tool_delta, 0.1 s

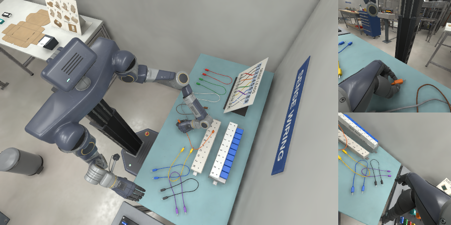R -300 988 72, 0 100 0, 90 0 -43, 96, tips 15 -12 123, 21 106 124, 4 106 125, -13 107 122, -28 104 102. L -65 1209 509, -31 77 56, 87 0 49, 2, tips 16 -35 123, 16 -59 124, 7 -45 62, -11 -43 56, -22 -42 51. Base. Camera 1222, -11 89 44, 99 12 0

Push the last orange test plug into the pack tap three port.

R500500500500500500500 L501500499500500500498t500499500i500500500r500500500l500500500
